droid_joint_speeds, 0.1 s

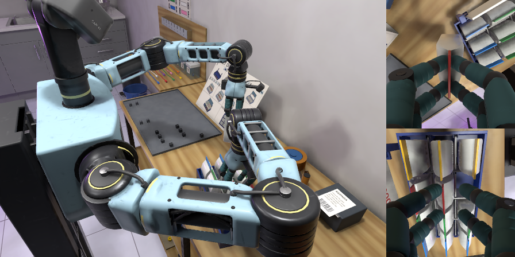R joints 99 47 -101 117 -86 83 83, 413 -141 190, 0 2 -100, -97 23 0, 18, tips 18 -17 131, 19 17 131, -19 17 131, -19 -17 131. L joints 98 20 -87 75 -85 98 -78, 534 76 278, 0 0 -100, -68 -73 0, 0, tips 19 5 130, 19 -8 130, -19 -8 130, -19 5 130. Torso joints 778. Base. Camera 64 -573 768, 35 74 -57, 90 -44 -1

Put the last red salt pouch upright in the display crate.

[0.04, 0.73, 0.01, 0.09, -0.02, 0.14, -0.63, 0.84, 0.000, 0.000, 0.000, 0.000, 0.000, 0.000, 0.000, 0.000, 0.000, 0.000, 0.000, 0.000, 0.00, -0.06, -0.01, 0.19, 0.03, -0.03, 0.97, 1.00, 0.000, 0.000, 0.000, 0.000, 0.000, 0.000, 0.000, 0.000, 0.000, 0.000, 0.000, 0.000, 0.001, 0.000, 0.000, 0.00]
